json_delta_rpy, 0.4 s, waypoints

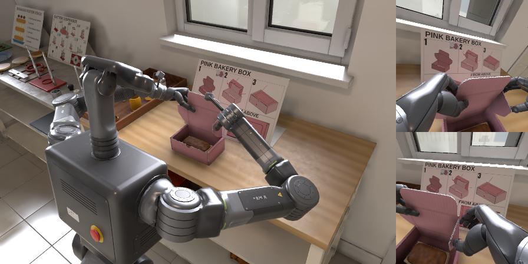R 549 -7 138, 8 57 -82, 100 -3 8, 38, tips 15 20 124, 21 73 125, 4 74 125, -12 74 122, -28 76 109. L 562 137 153, 3 -77 -64, -100 -2 -1, 0, tips 17 -38 124, 22 -50 125, 4 -50 124, -13 -49 122, -28 -49 109. Base. Camera -248 -557 826, 61 52 -60, 61 -79 -6

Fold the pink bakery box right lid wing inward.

{"right": {"position": {"x": -0.6, "y": 10.9, "z": 4.0}, "rotation": {"roll": 3.5, "pitch": 4.9, "yaw": 3.5}, "grip": 0.41, "thumb": {"thumb_x": 2.2, "thumb_y": -0.4, "thumb_z": 0.4}, "index": {"index_x": 0.0, "index_y": 0.2, "index_z": 0.0}, "ring": {"ring_x": 0.0, "ring_y": -0.2, "ring_z": 0.0}, "little": {"little_x": 0.1, "little_y": -0.1, "little_z": 0.0}}, "left": {"position": {"x": -1.1, "y": -0.6, "z": -9.2}, "rotation": {"roll": 0.5, "pitch": 0.8, "yaw": 0.2}, "thumb": {"thumb_x": -0.4, "thumb_y": -27.1, "thumb_z": -12.9}, "index": {"index_x": -3.2, "index_y": 16.5, "index_z": -7.6}, "middle": {"middle_x": 0.0, "middle_y": 3.0, "middle_z": -1.0}, "ring": {"ring_x": 3.0, "ring_y": 9.0, "ring_z": -5.0}, "little": {"little_x": -0.4, "little_y": 0.5, "little_z": 0.4}}, "base": {"forward": -0.1, "left": -0.1, "turn_left": 0.0}}
